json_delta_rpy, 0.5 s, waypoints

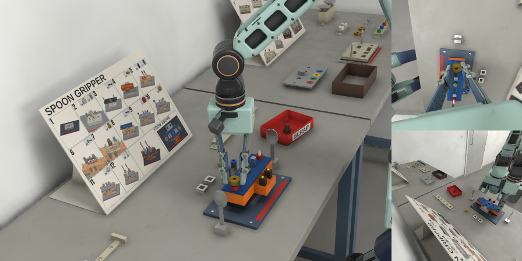R 433 132 113, 0 0 -100, 99 16 0, 25. Base. Camera 122 1139 814, 32 -82 -48, -94 -32 -8

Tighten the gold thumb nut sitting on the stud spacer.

{"arm": {"position": {"x": -0.1, "y": 0.0, "z": 0.0}, "rotation": {"roll": 0.0, "pitch": 0.0, "yaw": -54.1}, "grip": 0.13}, "base": {"forward": -0.1, "left": 0.1, "turn_left": 0.0}}
